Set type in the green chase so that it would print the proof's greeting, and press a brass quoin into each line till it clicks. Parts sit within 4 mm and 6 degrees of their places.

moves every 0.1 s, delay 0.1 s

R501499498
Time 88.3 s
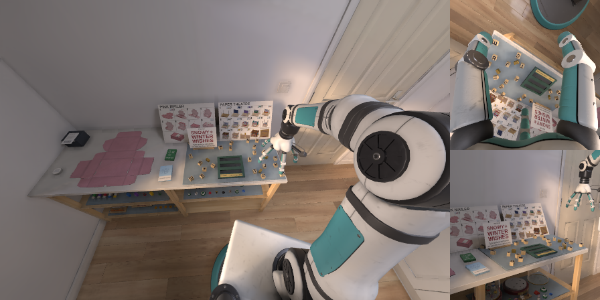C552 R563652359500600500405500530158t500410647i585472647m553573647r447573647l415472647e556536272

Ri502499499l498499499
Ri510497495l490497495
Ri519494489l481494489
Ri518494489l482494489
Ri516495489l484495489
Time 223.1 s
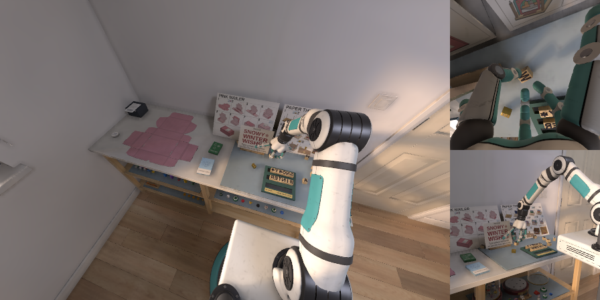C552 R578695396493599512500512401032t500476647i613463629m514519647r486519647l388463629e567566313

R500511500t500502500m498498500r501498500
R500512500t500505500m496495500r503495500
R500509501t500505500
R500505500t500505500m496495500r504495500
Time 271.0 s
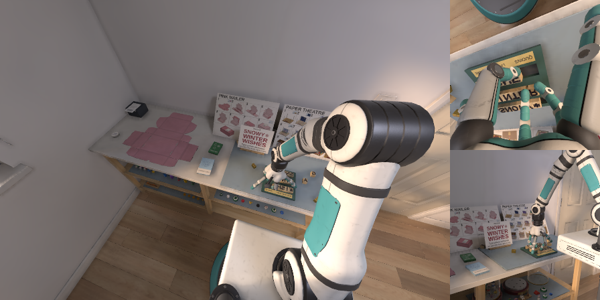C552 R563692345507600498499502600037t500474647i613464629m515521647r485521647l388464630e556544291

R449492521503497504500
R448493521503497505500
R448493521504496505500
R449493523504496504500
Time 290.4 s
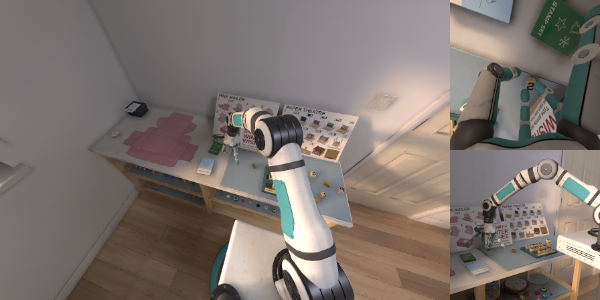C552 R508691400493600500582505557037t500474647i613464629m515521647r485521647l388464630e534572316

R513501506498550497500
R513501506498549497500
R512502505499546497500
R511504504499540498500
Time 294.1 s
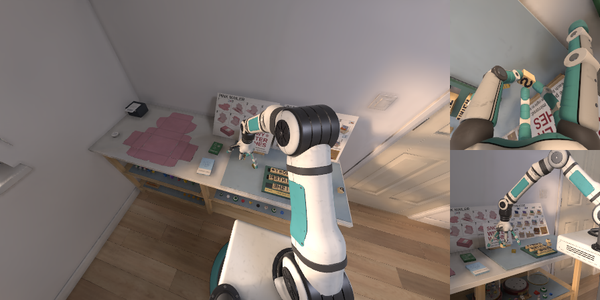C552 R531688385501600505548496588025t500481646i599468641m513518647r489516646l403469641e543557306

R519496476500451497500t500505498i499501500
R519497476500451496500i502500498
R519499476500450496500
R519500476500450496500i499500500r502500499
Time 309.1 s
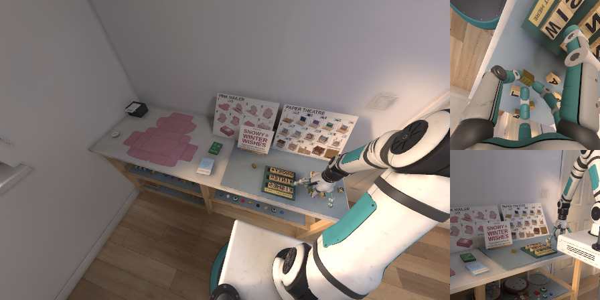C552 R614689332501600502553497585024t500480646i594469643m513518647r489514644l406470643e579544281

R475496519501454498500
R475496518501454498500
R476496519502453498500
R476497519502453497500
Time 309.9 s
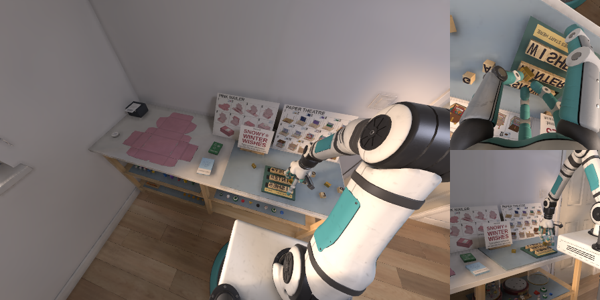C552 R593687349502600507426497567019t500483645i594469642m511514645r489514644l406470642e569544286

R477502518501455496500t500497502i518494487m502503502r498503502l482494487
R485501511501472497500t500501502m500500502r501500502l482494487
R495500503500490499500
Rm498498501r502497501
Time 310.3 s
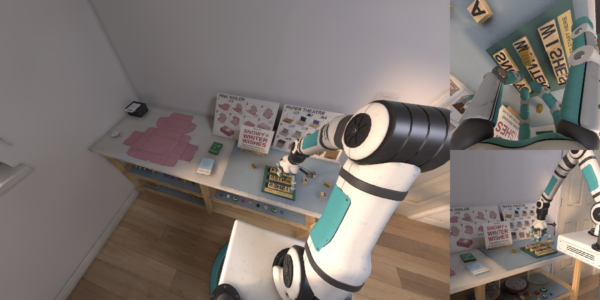C552 R584688356503600509401502514021t500483646i606465635m511515646r488516646l393465634e566545290

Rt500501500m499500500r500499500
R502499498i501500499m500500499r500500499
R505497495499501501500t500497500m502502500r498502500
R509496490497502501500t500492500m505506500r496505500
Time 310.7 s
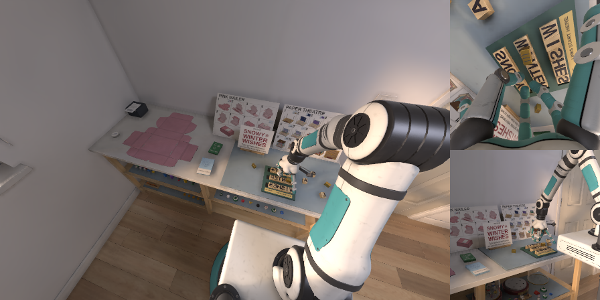C552 R584688356503600509401502513017t500485646i612463629m509513646r490514646l388463629e566545290

R515496485495503502500t500490500m505507501r495507501
R517498483494503502500t500492500
R514500487496502502500
R508502492498501501500m501502500
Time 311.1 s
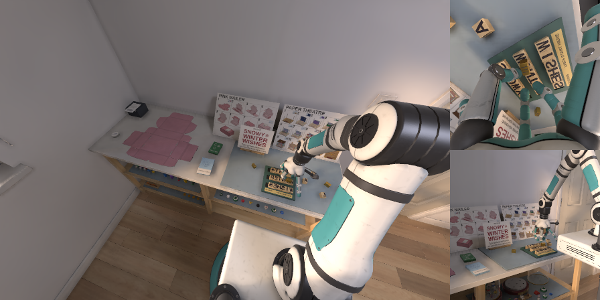C552 R589687351501600502401500516032t500476646i612463629m514519647r486520647l388463629e568545289

hold
hold
hold
R500506498500503500500
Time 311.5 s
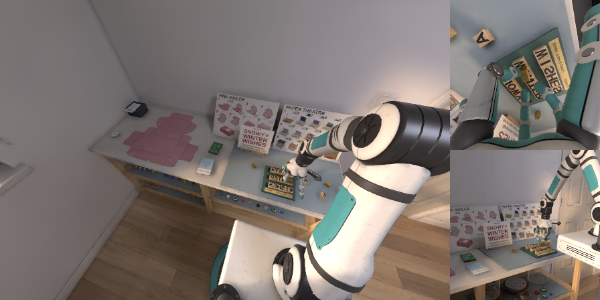C552 R591688349500600501401500517036t500474646i612463629m515521647r485521647l388463629e569545289

R500512498499505500500t500501500m499498500r502498500
R500513499t500505500m497496500r504495500
R500509500t500508500m495493500r506492500
R500505499t500510500m497496500r504495499
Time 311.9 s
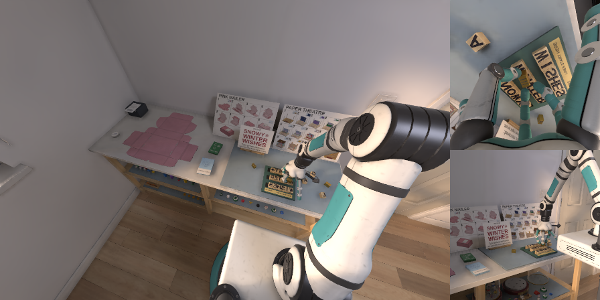C552 R591692349500600499402500522031t500477646i612463629m514519647r487519647l388463629e570547292

R500502498t500499500m497495500r501499499
R500501498t500502499m499499499r502496498
Rt500504497i499501502m498497498r504492497l501501502
Rt500509496i496502504m497496497r505491496l506502505
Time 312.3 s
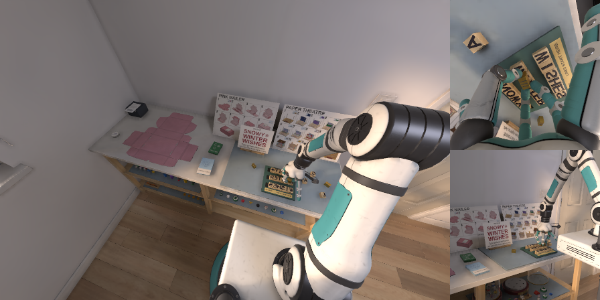C552 R591693349500600500402500521025t500478647i612463629m511515647r488517647l387463629e571548293

Ri494502505
Ri494502505l508503507
Rt500507497i494502505m498498499r504493497l505502504
R499497500500503500500t500506498i494502505m499499500r503494498l501500501
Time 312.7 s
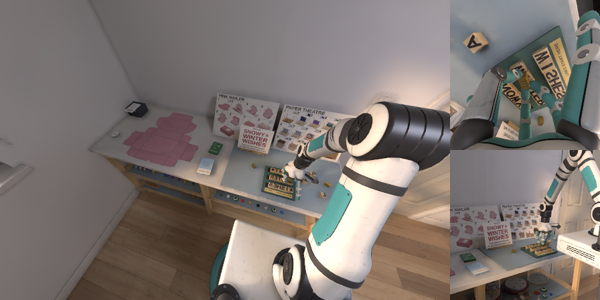C552 R590693349500600500402500521023t500479647i607465634m510513646r489517647l397467638e571548293

R497493502500506500500i494502504m499500500l499499499
R491490509499516500500t500505498i495502504l497499497
R484489516497527500500r504493496
R478492521496536500500m499499499l497499497
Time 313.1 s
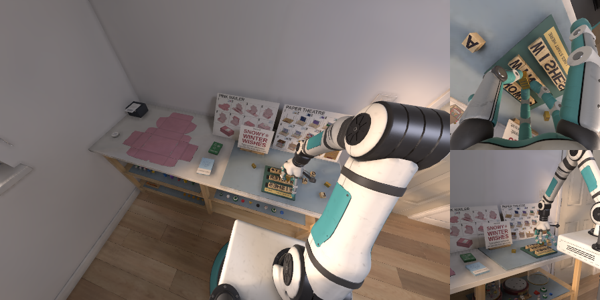C552 R588691352500600498408500538024t500480647i601467639m510514646r488518648l399467639e569547293

R475495523496541500500t500506497i499500500r504492496
R474498523496544499500i500500499m498498499l496499497
R474500524495545499500i499500500
R475502523495543498500i497501502m498499499l497499498
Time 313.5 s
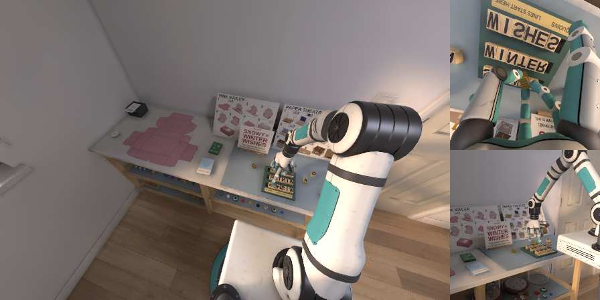C552 R577689361498600492446506584023t500480647i599468640m510514646r488517648l400467640e565550298

R476505522495540497500
R482506516496531498500
R489506509498519499500
R496503503500509500500
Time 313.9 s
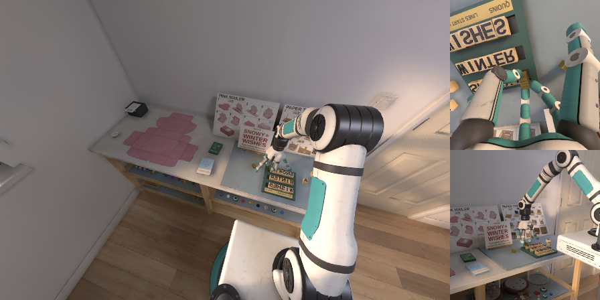C552 R568692369496599486495514599023t500480647i596469642m510514646r488517648l397467638e561557306

hold
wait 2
R500499499500500500500
R501500499
R501504498501498499500
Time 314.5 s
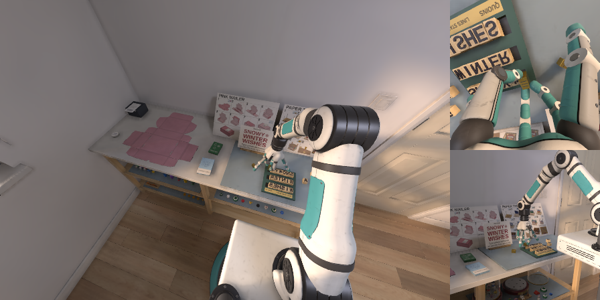C552 R567692370496599487500513599023t500480647i596469642m510514646r488517648l397467638e561558307

R502507498502497499500
R503507498501498499500
R505506498
R504505499
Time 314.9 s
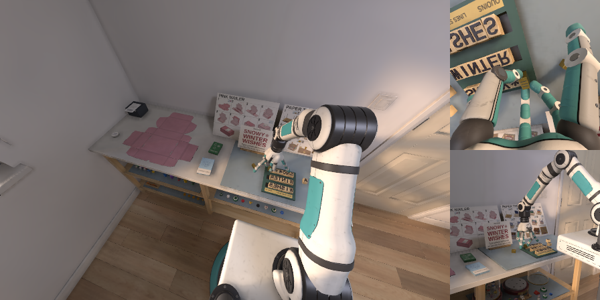C552 R567695370497599488498512599023t500480647i596469642m510514646r488517648l397467638e561559308

R502503499
R501501501500500499500
R501501501501500498500t500504498m499500500r503494497
R499502499506500495500t500501499r501498499
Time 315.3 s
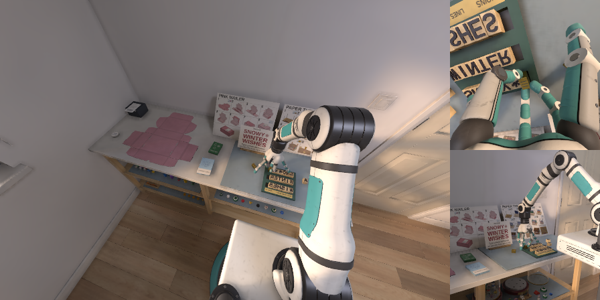C552 R568697370498599488498512599023t500480647i596469642m510514646r488517648l397467638e561560309

R498502496511500493500t500499500m500501500r500501500
R497501496509499494500m501501500
R498502497504499496500r499501500
Rt500499500m501501500r499501500
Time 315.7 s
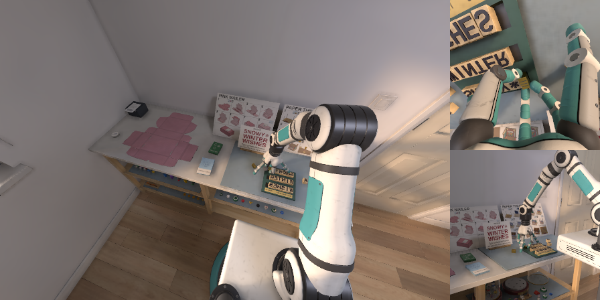C552 R568698370506600498498502600026t500478647i596469642m510514646r488519648l397467638e559557306

Rt500496500m502503500r498503500
Rt500494499i506498496m504505500r496504499l496499497
Rt500496500i511496492m504505501r497503499l495498495
Rt500499500i512496491r499501499
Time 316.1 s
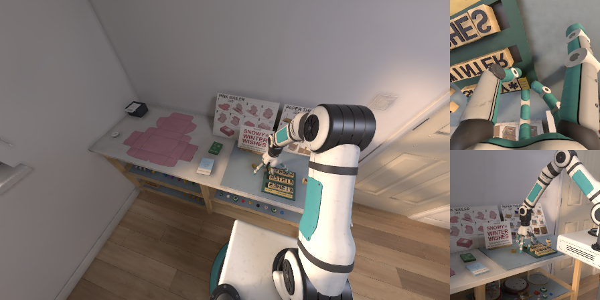C552 R567699370508600499497501600031t500475647i597469641m512517646r486521648l397466637e558557306

Ri511496491l496499497
Rm501501500r500499499
Ri505498496
Rl496499497
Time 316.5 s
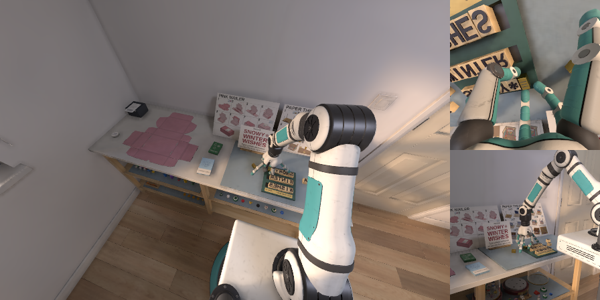C552 R568699370508600499497501600036t500474647i610464632m515520647r485522647l394466635e558557306

Rm500501500l496499497
R501499499l496499496
Rl496498496
R501496499
R500491499
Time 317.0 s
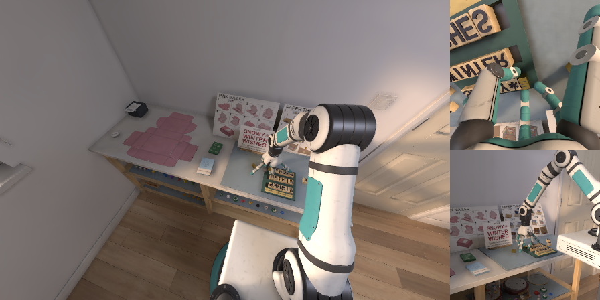C552 R568699370508600499497501600036t500474647i612463629m515521647r484521646l391465633e558557306

R494486500500495500500l497499497
R486483503499486501500
R476486507499475503500
R467491511499464504500
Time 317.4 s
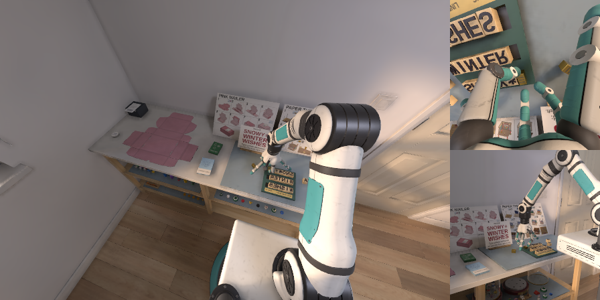C552 R565694371508600499488502599036t500474647i612463630m515521647r484521646l389464631e557554304

R463498512499461504500
R465503511499462504500
R474506508500471503500
R485506504500483502500
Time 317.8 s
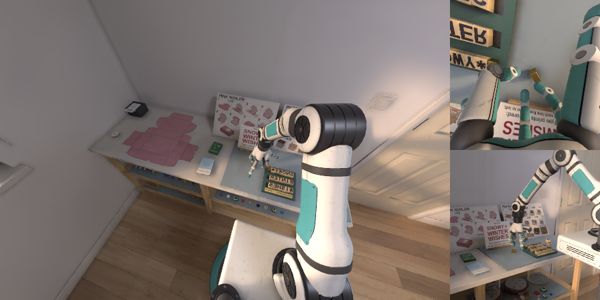C552 R550693376502600500438502579036t500474647i612463630m515521647r484521646l389464631e551556305

R494503501500492502500
R499501499
hold
hold
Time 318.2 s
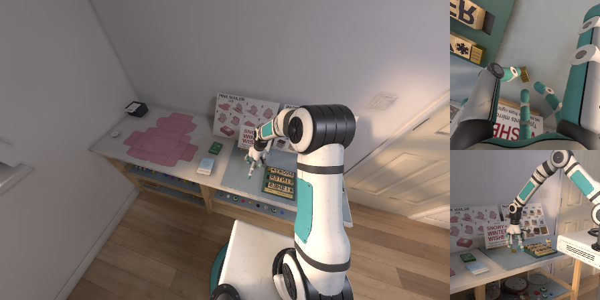C552 R546695377500600500426500567036t500474647i612463630m515521647r484521646l389464631e550558307

R500500499
R500505499
R500510499501499500500t500503499m499498500r501499500
R501511499t500506499m497495500r503496500
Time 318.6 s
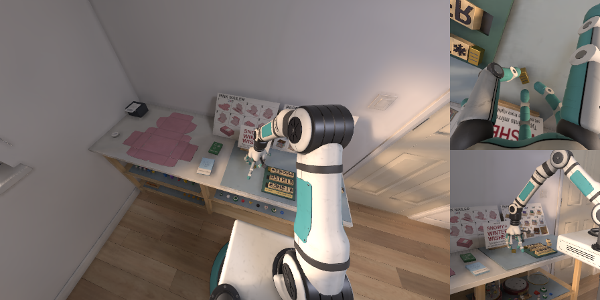C552 R545696377500600500426500567036t500474647i612463630m515521647r484521646l389464631e550558308

R501509498t500509500m495493500r505494500
R501506498t500505500m497496500r506492500
Rt500499500m497495500r500501500
R500501499t500502499m499499499r501498499
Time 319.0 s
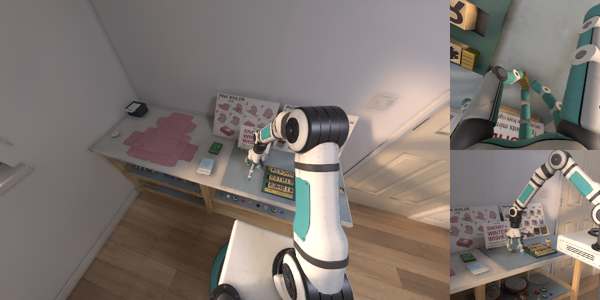C552 R545700377500600501426499567025t500480647i612463630m511516647r487518648l389464631e550560310

Rt500506497i499501501m498497498r502496497l500500499
Rt500509497i495502504m497496497r504493497l503501503
Ri493502506l506502505
R501498499i494502505l506502505
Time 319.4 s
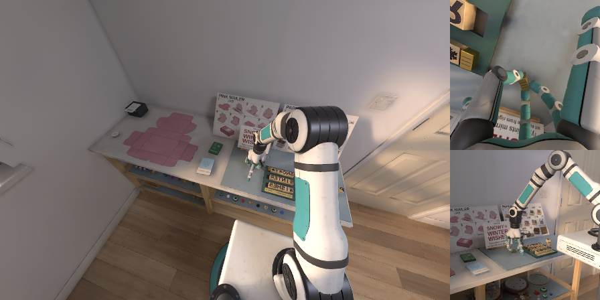C552 R545701377500600501426500567022t500481646i609465632m509513645r487519647l392465633e550560310

R501494499t500506497i494502505m499499499r503493497l506502504
R501489499i494502505l505502504
R502481498500502500500t500505498i494502504l504502503
R504476495499505500500r503493497l505502503
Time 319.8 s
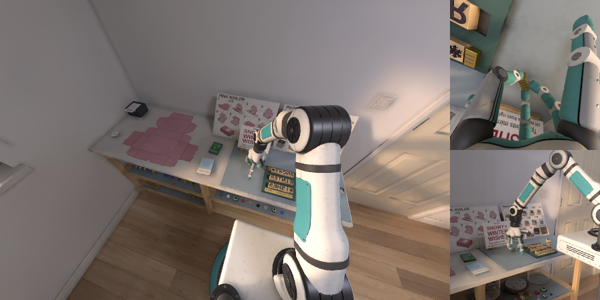C552 R545698377500600501426499567022t500482646i603467638m509512645r487519647l398467638e550559309

R511478489497514500500i499500501m499500500l501500501
R518484481496524500500i497501501l501500501
R525491474495533500500i497501502l501500501
R529496470493538500500i499500501l498499499
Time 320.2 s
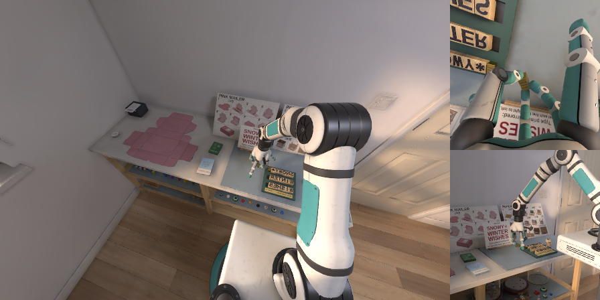C552 R551690371500600497446503584022t500481647i599468640m509513645r487519647l400467640e552554303

R529501470493537499500i498501501l497499498
R525505474494532499500i499500500
R516506481496522499500i502500499
R509505489497512499500i499500500
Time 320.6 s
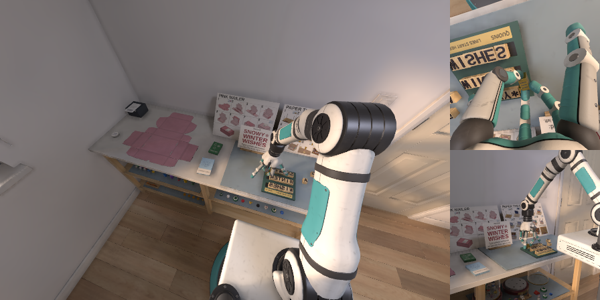C552 R562691360496599488494511599022t500481647i596469642m509513645r487519647l398467639e558551300

R503503495
Rt500504498i501500499
R501499499i499500500
hold
hold
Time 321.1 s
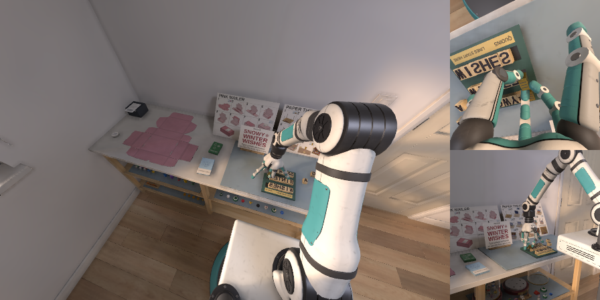C552 R563692358496599487500513599023t500481647i598468641m509513645r487519647l398467638e559552301

R500503498501498500500
R500507497501497500500
R502508497501497500500
R504506498
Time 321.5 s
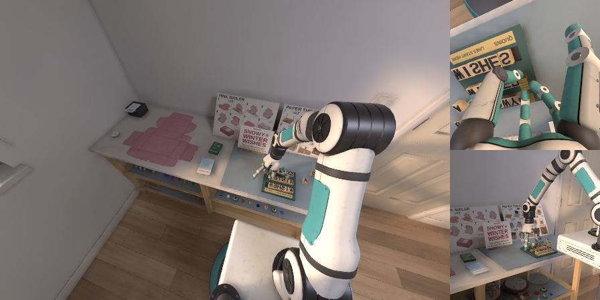C552 R563694357497599487498513599023t500481647i595469642m509513645r487519647l398467638e559552301

R504504499
R502503499
R501502501500500499500m499501500r504493496
R501501501500500498500t500503498r503494497
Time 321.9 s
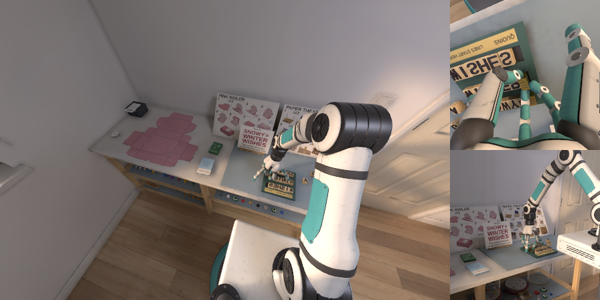C552 R564696357497599488497512599023t500481647i595469642m509513645r487519647l398467638e560554303

R499501499505500494500t500501499m499500500r501498499
R497502496511500492500t500499500m501500500r500501500
R496502496509500493500r499501500
R498502497504500495500m501501500r499501500
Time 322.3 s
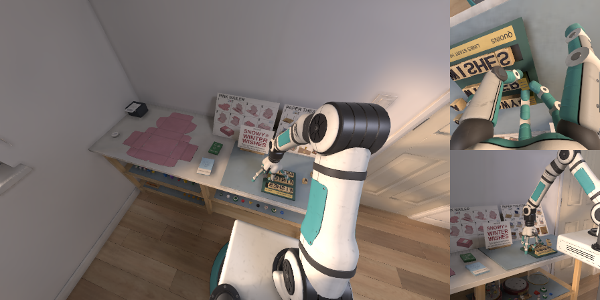C552 R564698357504600495497505600024t500480647i595469642m509513645r487519647l398467638e557552301

R499502499t500499500r499501500
Rt500497500m502503500r498503500
Rt500494500i506498497m504506501r497504500l497499497
Ri511497493m504506501r498502500l494498495
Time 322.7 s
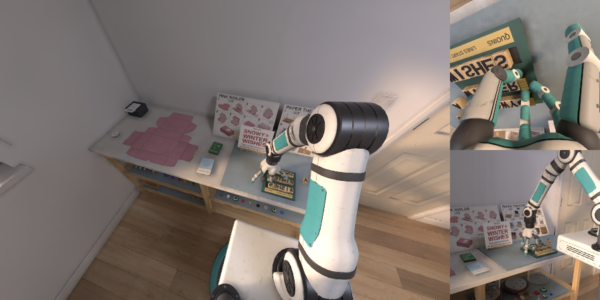C552 R563699357509600498497502600027t500479647i595469642m510514645r485521647l398467638e556552301

Ri512496491m504505501r500500499l495499496
R501498499i510497492r501498499
R501494498i508498493l496499497
R503489498500499500500i506498495l496499497
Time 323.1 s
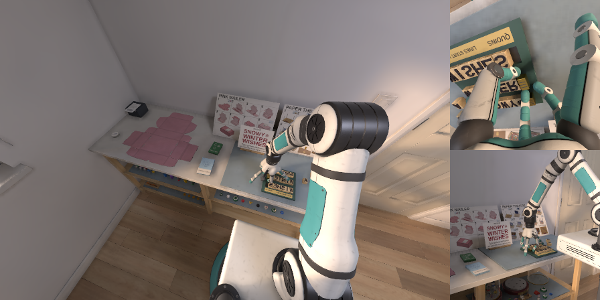C552 R563698357509600498497502600037t500474647i607465634m515520646r484522647l395466636e556552301

R513485497500495500500m500501500
R526483496500492501500l496498496
R542486493499487502500l496498496
R554490491499483502500
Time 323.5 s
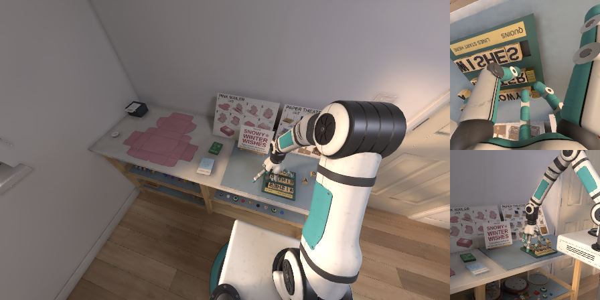C552 R569693356508600499491502600037t500474647i613463629m515521646r485522647l392465634e558548297

R561493491499481502500
R562494491499481501500l496499496
R562495490499481501500
R562497490500481501500
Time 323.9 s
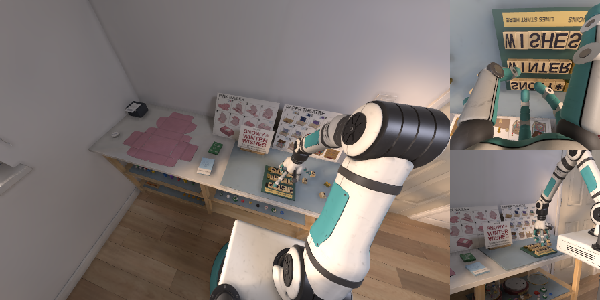C552 R593690353505600499465503594037t500474647i613463629m515521646r485522647l391464633e569548293

R562500490500481501500l498499498
R562503490500480501500
R562504491500480501500
R561505491500481501500l496499496
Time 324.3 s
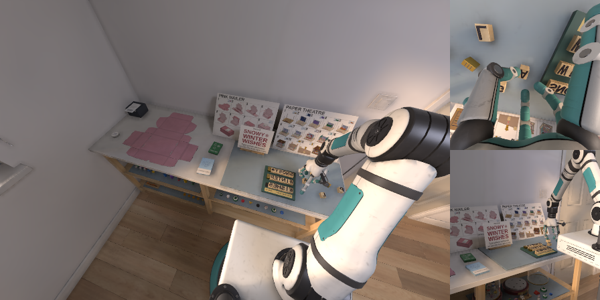C552 R620690349503600500440501580037t500474647i613463629m515521646r485522647l392465633e582551292

R556506491500483501500
R548507492500485501500
R532507495500489500500l498499498
R517506497500494500500
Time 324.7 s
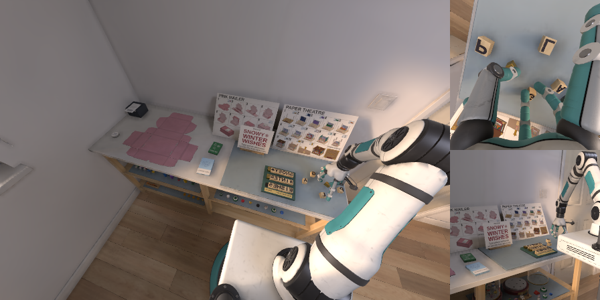C552 R643693346500600500422499562037t500474647i613463629m515521646r485522647l391465633e595558292

R506503499
Rl496499496
R500499499500500499500
hold
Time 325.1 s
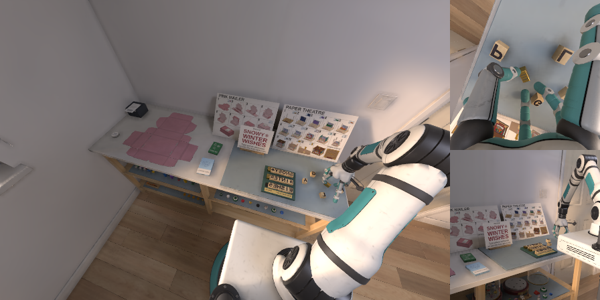C552 R648695346499600500418499558037t500474647i613463629m515521646r485522647l392465633e598561292

R499500499
R499505499500498500500
R500511499500496500500t500503499m500499500r501499500l495499496
R500512499t500506499m498496500r503496500
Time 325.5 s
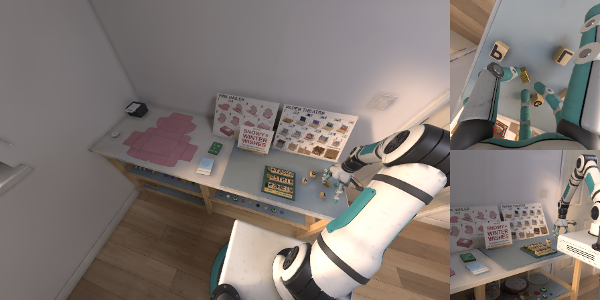C552 R648696345500600500418500557037t500474647i613463629m515521646r485522647l392465633e598561293

R500510499t500510499m495493500r505493500
R500505499t500506500m494491500r506491500l497499497
R499502499t500499500m497496500r500499500
R499501499m497496500r499500499
